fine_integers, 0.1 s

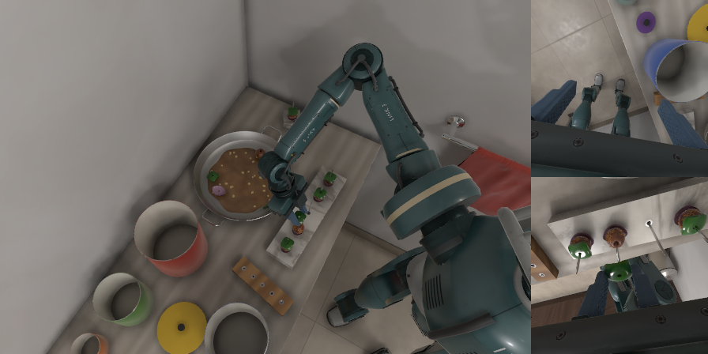R 231 -381 139, -23 35 -91, -85 -53 1, 32. L 480 -11 302, 0 0 -100, 0 -100 0, 110. Base. Camera 474 -89 1083, -20 -41 -89, -91 42 1
23067,-38109,13889,-25213,14049,5565,3197,48039,-1124,30243,-31411,-24,14,11000,0,0,0

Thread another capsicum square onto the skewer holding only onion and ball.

22657,-37518,12988,-25184,14010,5546,3111,48040,-1146,30241,-31411,-21,13,11000,6,25,0
